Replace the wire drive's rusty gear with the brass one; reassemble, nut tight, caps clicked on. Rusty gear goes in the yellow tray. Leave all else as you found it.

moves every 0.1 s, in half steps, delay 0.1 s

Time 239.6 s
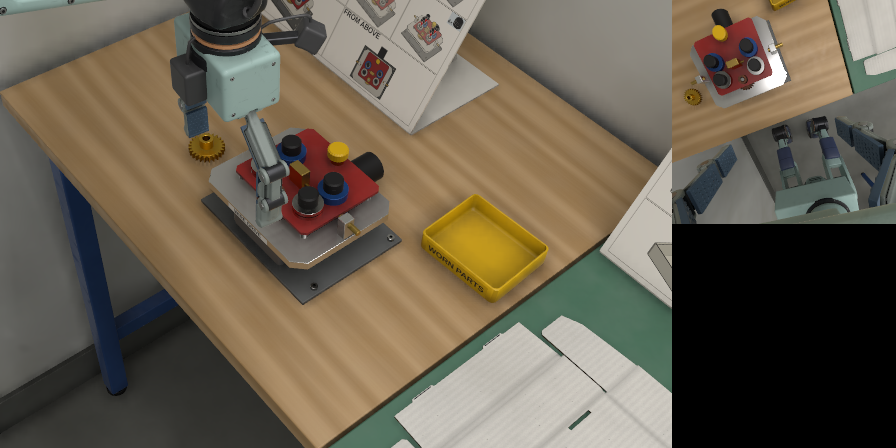C549 R481673420500600499555500417138e415590364

hold
B504503500
B512510500
B521517500
B524519500
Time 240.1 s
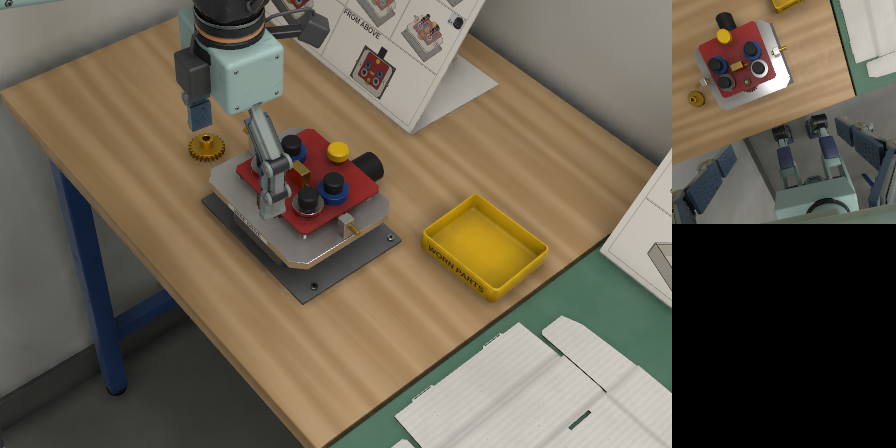C549 R483673426500600500555500417138e417590370

B519514500
B509506500
hold
hold
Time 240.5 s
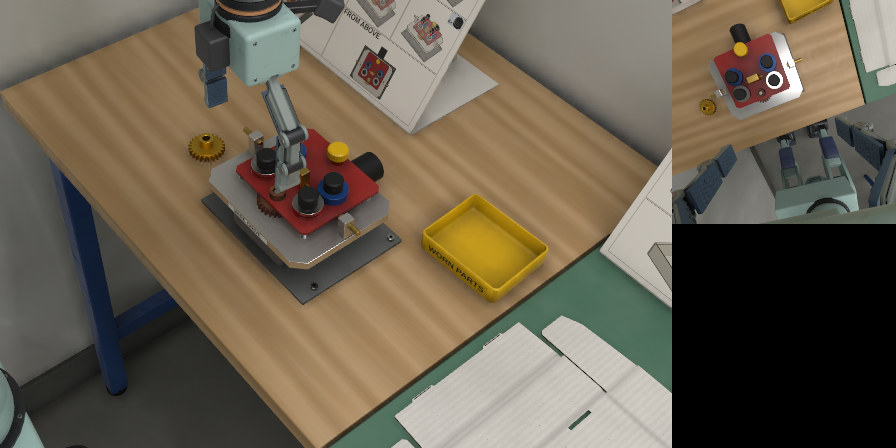C549 R485673432499600499555500417138e420590377

hold
hold
hold
hold
R508506508500498500500
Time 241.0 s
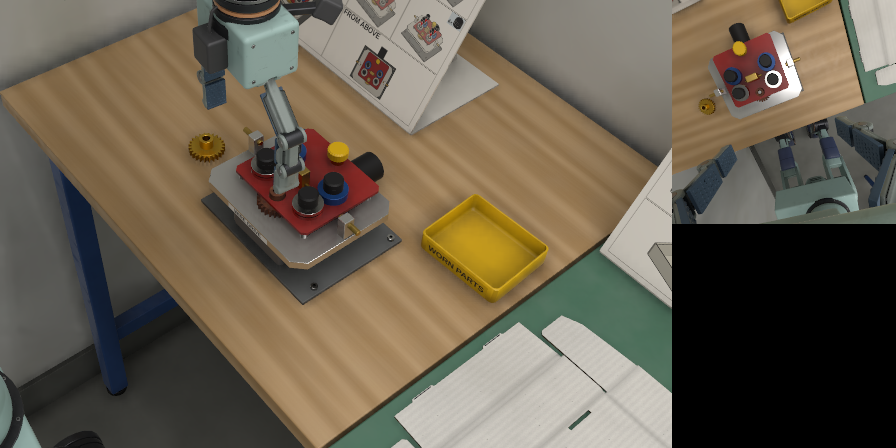C549 R485673431499600499555500417138e419590376

R523518523498494499500
R539532541498490499500
R548542550501486498500e560514537
R547542547503486499500e562516527
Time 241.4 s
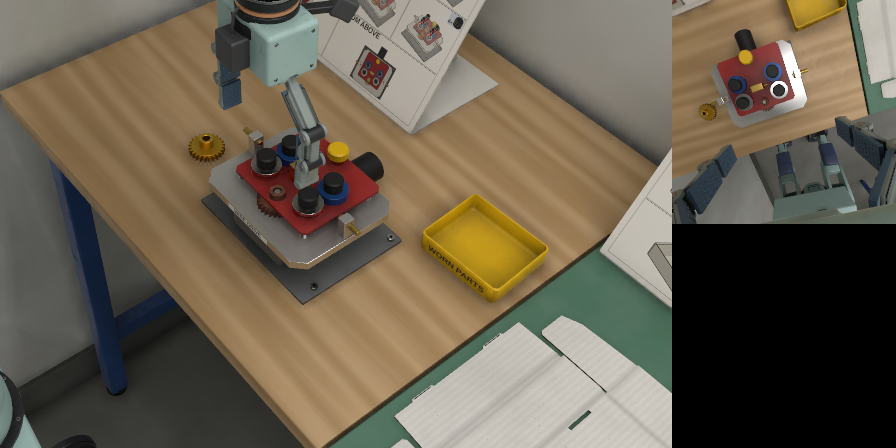C549 R492680439500600498561499421138e428592383

R536530533504490500500e547514516
R515514520
hold
hold
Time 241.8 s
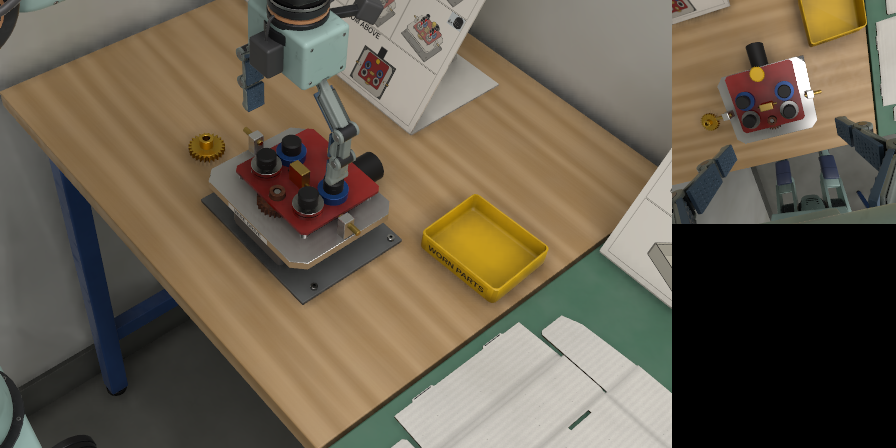C549 R497684444500600500565500424138e435594386

hold
R501502498500500500460
R505512498500500500460
R509522500500500500460
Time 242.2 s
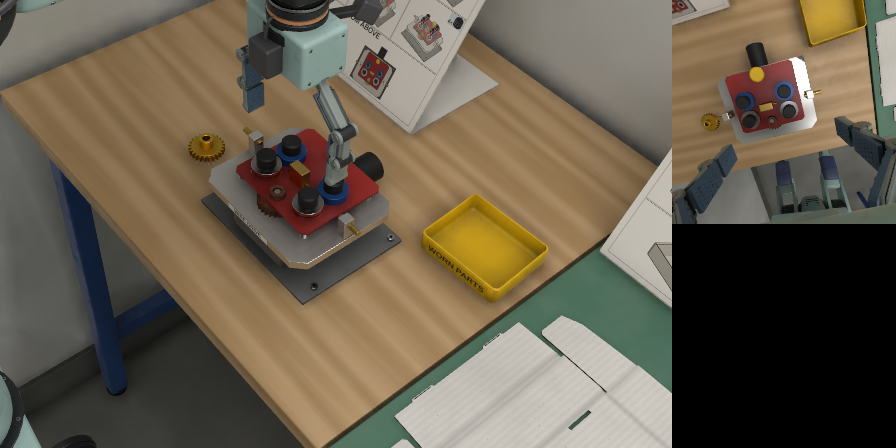C549 R498685444500600500565500424129e435594386

R511528500500500500460
R512530499500500500460
R513532499500500500460
R513532499500500500460
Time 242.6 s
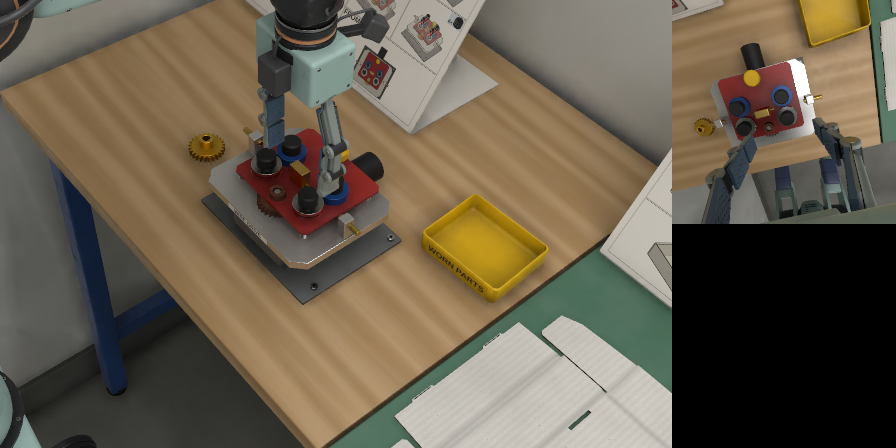C549 R500691444500600500565500424073e438596388

R512528499500500500461
R510526498
R506526501
R502526501
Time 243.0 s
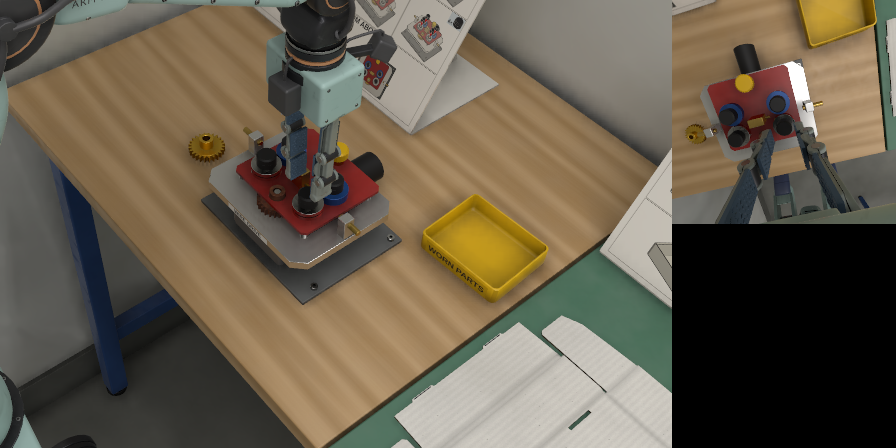C549 R502697444499600500565500424034e441597389

R500524500
R498522499
R500518500
R500510500
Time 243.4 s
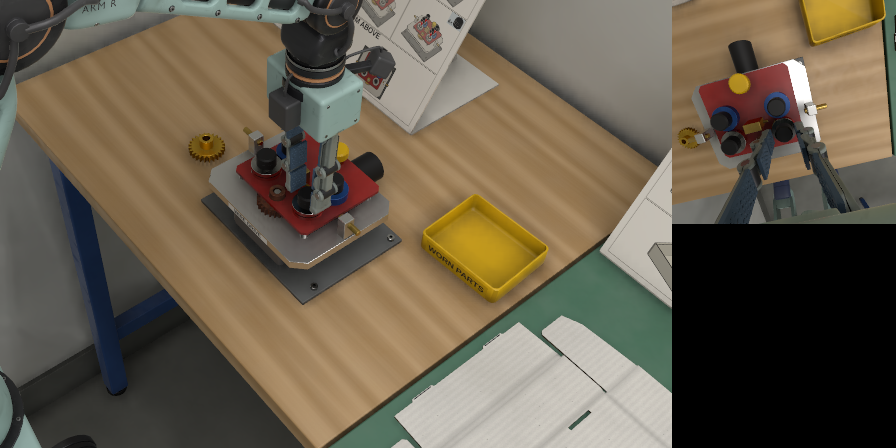C549 R502702444500600500565500424034e442598390

R500504500
hold
R500500500500500500480
hold
hold
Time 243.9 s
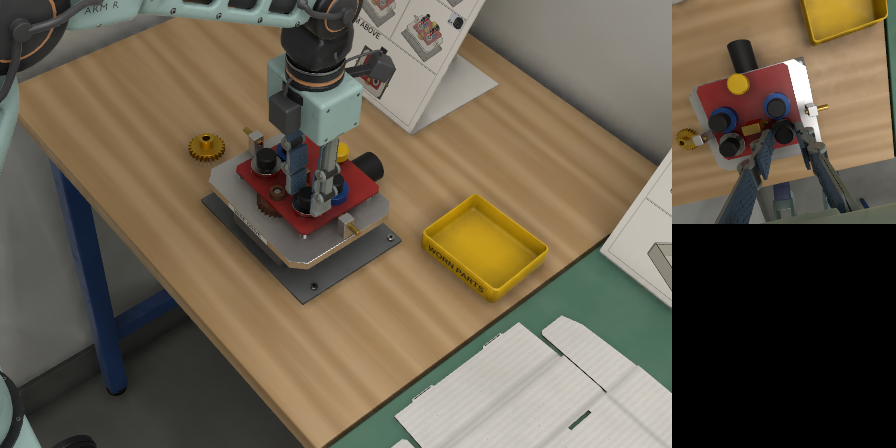C549 R502703444500600500565500424030e442598390

hold
hold
hold
hold
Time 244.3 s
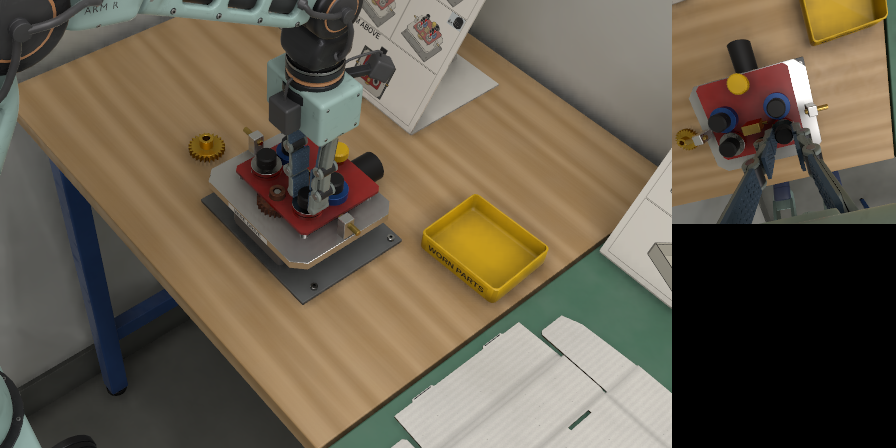C549 R502703443500600500565500424024e442598390

hold
R500488500
R503476497
R514460482
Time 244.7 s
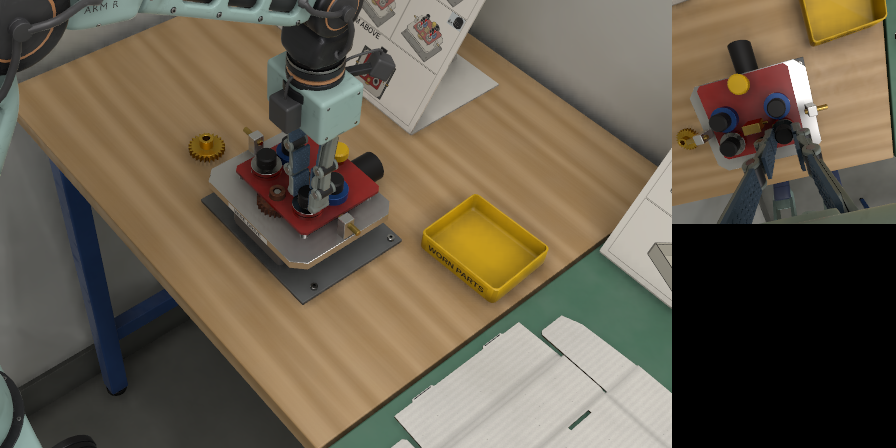C549 R502700443500600500565500424024e442597390

R529458465
R551468439
R567488418
R571524413500500500500
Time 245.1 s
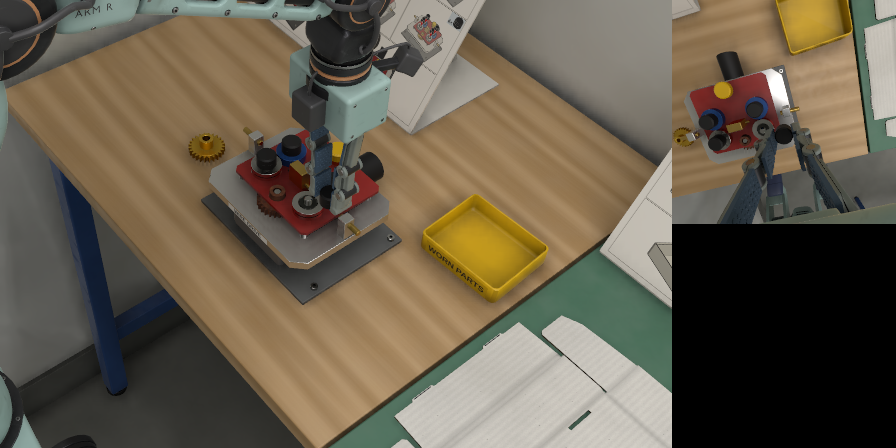C549 R513694431499600500565501424024e443597386

R562556424
R541588452
R519606476
R506604492
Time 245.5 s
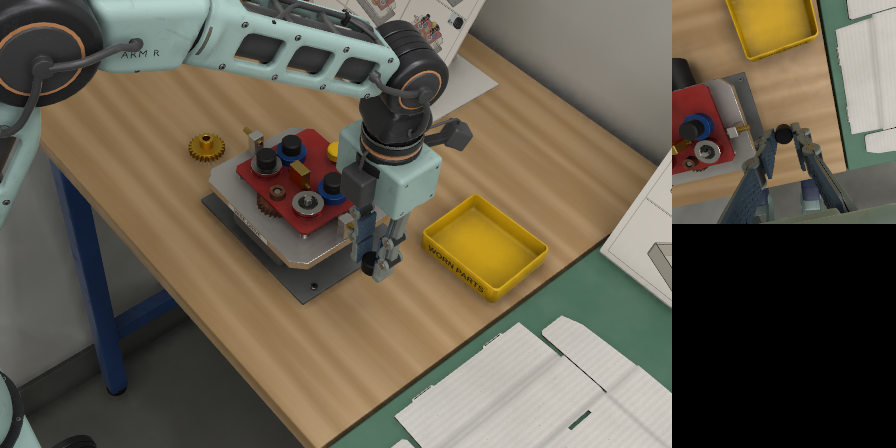C549 R522711419499600500565501424024e452601386

R500588500
R498562504
R497538501
R498516499
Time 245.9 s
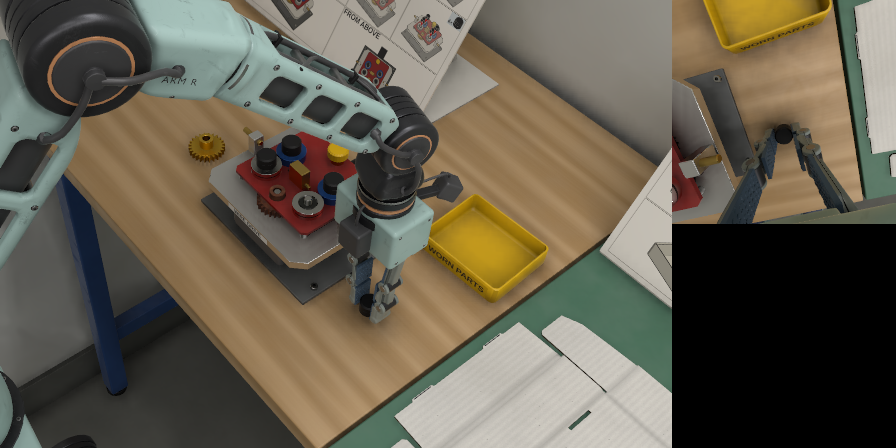C549 R522726419500600500565500424024e458605388

hold
hold
R500502500500500500510
R500502500500500500509
hold
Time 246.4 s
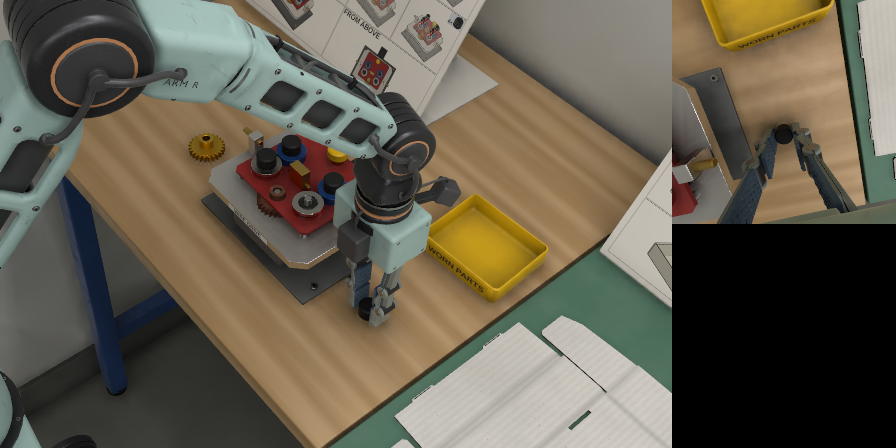C549 R522726419500600500565500424027e458605388

hold
hold
hold
R499484502
R500464500
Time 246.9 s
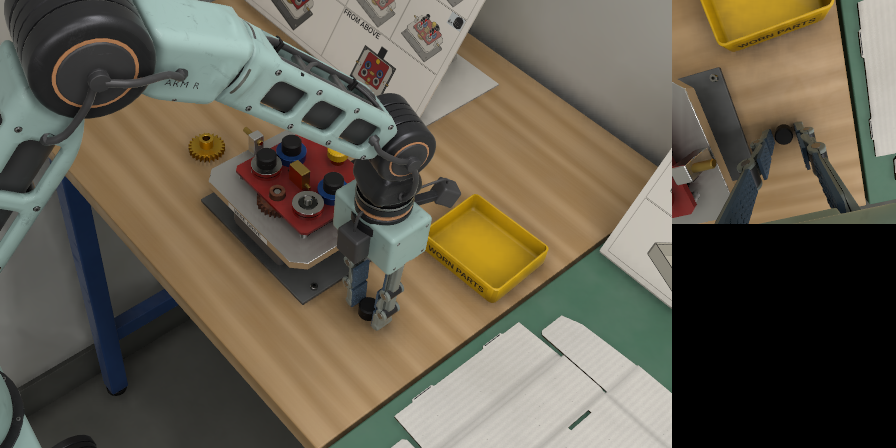C549 R522726419500600500565500424033e458605388

R500438500
R499416502
R495398511
R491396526
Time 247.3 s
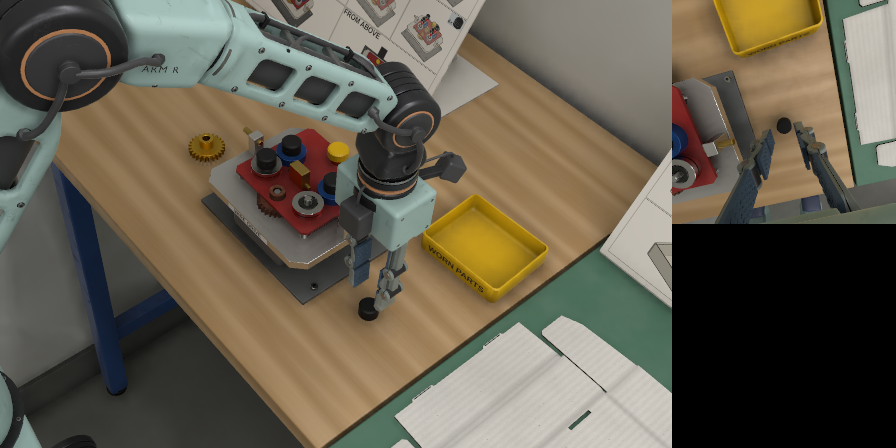C549 R522711420500600500565500424033e450600385

R480416557
R468444582
R462474601
R460498605
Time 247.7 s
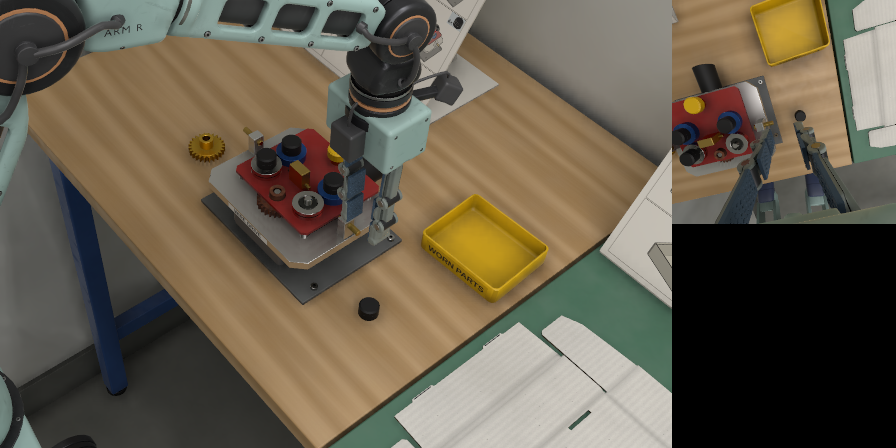C549 R517694433500600500565500424033e446599389

R467520586
R475532561
R488538532
R496534509
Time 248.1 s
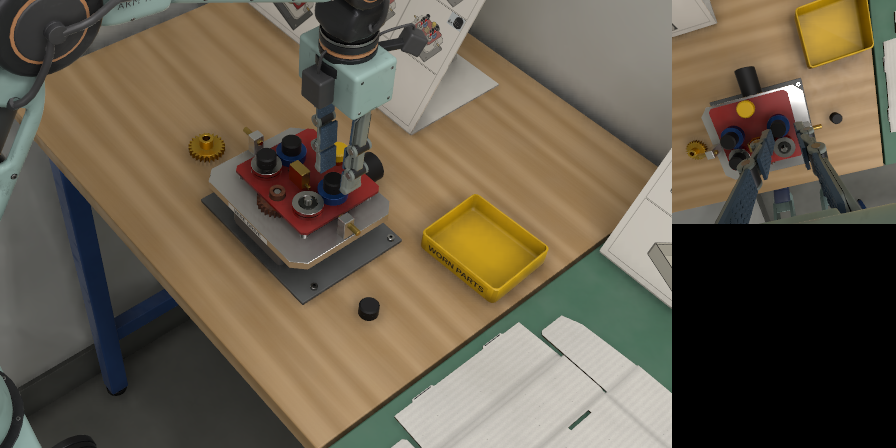C549 R510699450500600499565499424033e448602395

R500522500
R501506498502500501480
hold
hold
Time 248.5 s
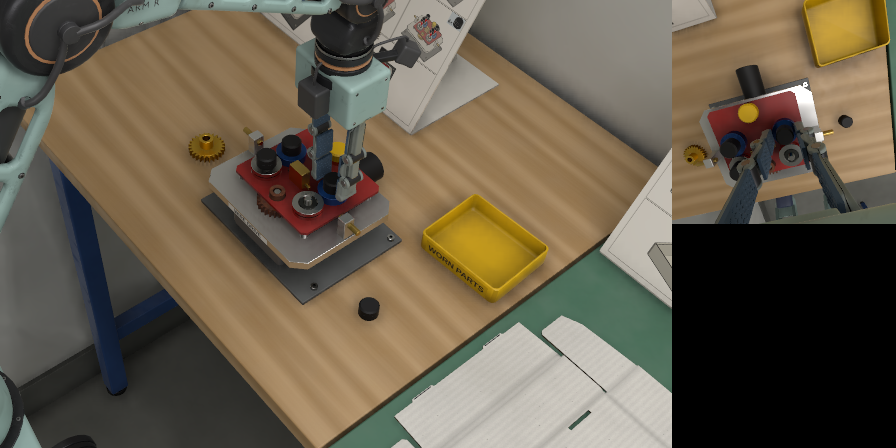C549 R510703450500600500565500424031e449602396

hold
hold
hold
hold
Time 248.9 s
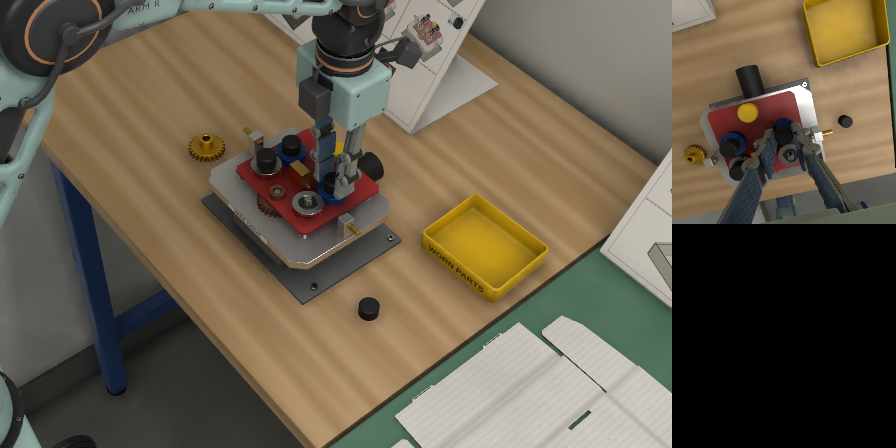C549 R510703450500600500565500424024e449602396

hold
R499488502
R501476498
R514460484
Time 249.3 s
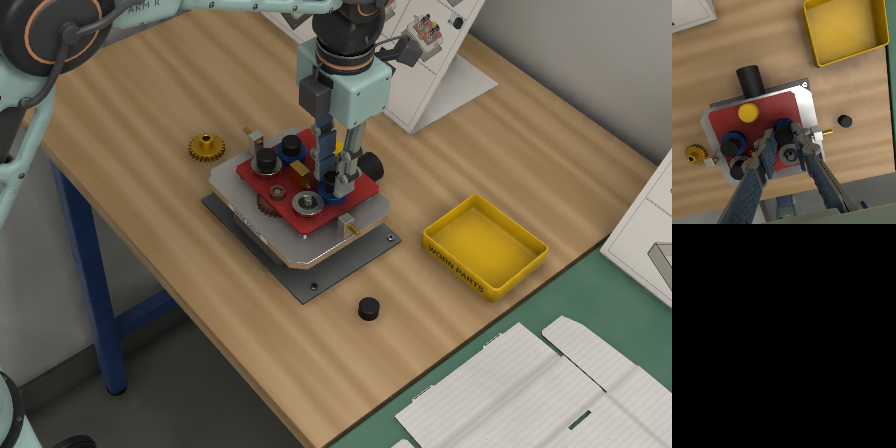C549 R510700450500600500565500424024e448602395

R529458465
R553468438
R568488419
R572522416
